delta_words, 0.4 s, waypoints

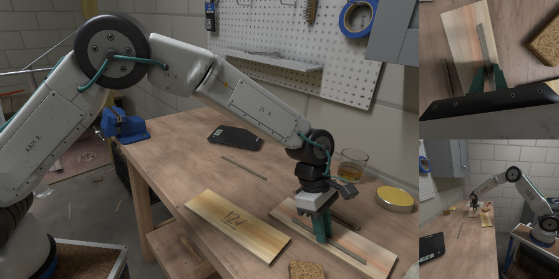R 273 482 453, 24 94 -26, -73 0 -68, 21. Camera 509, 0 45 89, 100 0 0

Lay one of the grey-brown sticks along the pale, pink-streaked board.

R right 1 up 8 away 1 tipaway 0 open 5
